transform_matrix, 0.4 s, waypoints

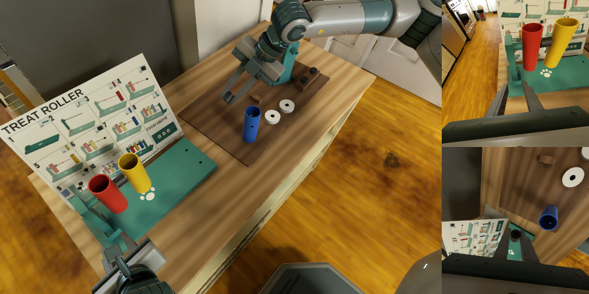R 702 -162 1070, 35 34 -87, -90 -14 -41, 25. L 627 313 988, 74 -1 -67, -1 -100 0, 40. Base. Camera 358 244 1623, 37 -40 -84, -73 -68 0
right matrix: 0.266 -0.899 0.347 0.702 -0.929 -0.144 0.340 -0.162 -0.256 -0.413 -0.874 1.070; gripper: 0.025
left matrix: 0.671 -0.012 0.741 0.627 -0.007 -1.000 -0.009 0.313 0.741 0.001 -0.671 0.988; gripper: 0.040
base: 0.000 0.000 0.000

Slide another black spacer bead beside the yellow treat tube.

right matrix: 0.339 -0.867 0.366 0.722 -0.720 0.011 0.693 -0.028 -0.605 -0.499 -0.621 1.042; gripper: 0.000
left matrix: 0.671 -0.012 0.741 0.627 -0.007 -1.000 -0.010 0.314 0.741 0.001 -0.671 0.988
